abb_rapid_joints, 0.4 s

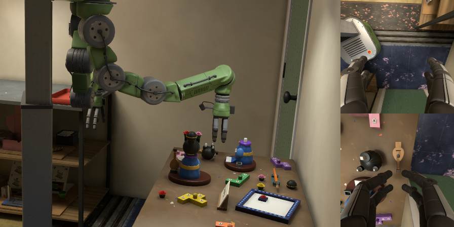R joints -5 17 43 47 126 137 61, 601 -153 872, -2 -3 -100, 33 94 -4, 19, tips 18 -18 147, 18 18 147, -18 18 147, -18 -18 147. L joints 72 -29 34 103 51 -136 -136, 174 461 774, 0 0 -100, 42 91 0, 126, tips 18 74 147, 18 -74 147, -18 -74 147, -18 74 147. Torso joints 699. Base. Camera -90 -1779 1385, 27 93 -23, 96 -27 6
T_ROB_R: MoveAbsJ [-4.7,17.3,42.7,47.2,126.5,137.5,61.3], vmax, fine, tool0;
T_ROB_R: g_MoveTo 19.1;
T_ROB_R: Set_thumb [18.4,-17.6,146.7];
T_ROB_R: Set_index [18.4,17.5,146.8];
T_ROB_R: Set_middle [-18.4,17.8,147.0];
T_ROB_R: Set_ring [-18.4,-17.7,146.8];
T_ROB_L: MoveAbsJ [71.9,-29.5,33.6,103.2,51.2,-135.7,-135.7], vmax, fine, tool0;
T_ROB_L: g_MoveTo 126.1;
T_ROB_L: Set_thumb [18.4,74.0,146.6];
T_ROB_L: Set_index [18.4,-74.1,146.5];
T_ROB_L: Set_middle [-18.4,-74.1,146.5];
T_ROB_L: Set_ring [-18.4,74.0,146.5];
Set_torso [698.9];
Set_base [0.0,0.0,0.0];

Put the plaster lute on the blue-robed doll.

T_ROB_R: MoveAbsJ [-5.6,20.0,34.0,47.7,130.4,128.8,69.1], vmax, fine, tool0;
T_ROB_R: g_MoveTo 19.4;
T_ROB_R: Set_thumb [18.4,-17.8,147.0];
T_ROB_R: Set_index [18.4,17.7,147.0];
T_ROB_R: Set_middle [-18.4,17.5,147.2];
T_ROB_R: Set_ring [-18.4,-18.1,146.9];
Set_base [0.1,-0.3,0.0];
